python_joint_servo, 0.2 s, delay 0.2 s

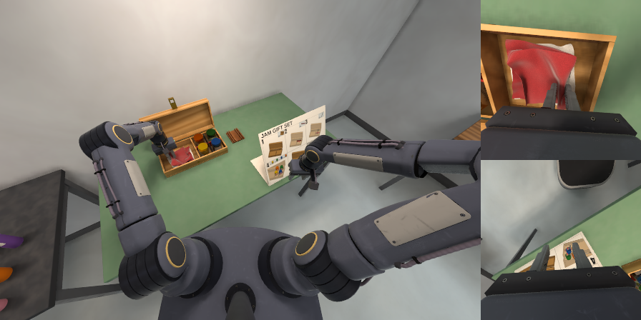R joints 41 19 45 126 -51 45 39, 372 -240 192, 12 0 -99, -1 100 0, 45. L joints 22 61 -1 60 -18 52 16, 589 392 44, 3 -5 -100, -48 88 -6, 16. Torso joints 586. Base. Head 0 55. Camera 45 0 789, 57 0 -82, 0 -100 0
right.servo_j([0.713, 0.338, 0.777, 2.203, -0.895, 0.783, 0.676])
right.gripper.move(0.045)
left.servo_j([0.380, 1.059, -0.021, 1.054, -0.310, 0.908, 0.280])
left.gripper.move(0.016)
torso.move(0.586)
base.move(0.000, 0.000, 0.000)
head.move(-0.002, 0.961)

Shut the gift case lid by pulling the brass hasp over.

left.servo_j([0.356, 1.055, -0.062, 1.054, -0.340, 0.928, 0.306])
